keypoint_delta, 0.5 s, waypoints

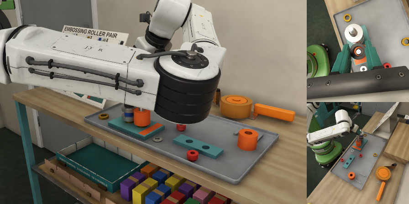R -38 238 841, -36 84 41, 76 1 65, 32. Camera 432, 0 37 93, 100 0 0

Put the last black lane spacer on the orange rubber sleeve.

R500558500509500507493499494
